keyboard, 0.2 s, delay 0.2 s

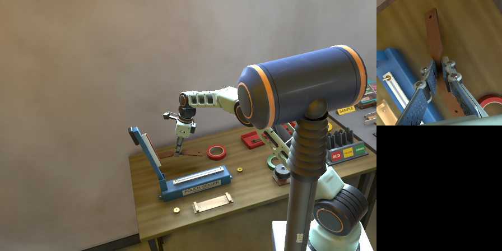R -162 843 1022, -33 94 2, 7 0 100, 12. Base. Camera 965, -8 57 82, 99 13 0

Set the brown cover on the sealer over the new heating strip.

> d10 r11 s12 q2 x1
